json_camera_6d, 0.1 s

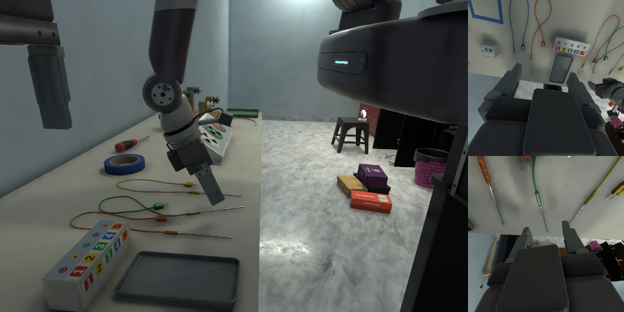R -47 71 597, 36 83 43, -31 -32 89, 63. L -199 -25 259, -1 94 33, 10 -33 94, 94. Camera 319, 1 -94 -33
{"right": {"position": [-0.047, 0.071, 0.597], "rotation": [-0.878, 0.458, -0.140, -0.311, -0.324, 0.893], "gripper": 0.063}, "left": {"position": [-0.199, -0.025, 0.259], "rotation": [-0.995, -0.044, 0.086, 0.096, -0.331, 0.939], "gripper": 0.094}}

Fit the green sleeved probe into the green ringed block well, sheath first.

{"right": {"position": [-0.047, 0.071, 0.597], "rotation": [-0.878, 0.458, -0.140, -0.311, -0.324, 0.893], "gripper": 0.023}, "left": {"position": [-0.198, -0.025, 0.259], "rotation": [-0.995, -0.045, 0.086, 0.096, -0.331, 0.939], "gripper": 0.094}}
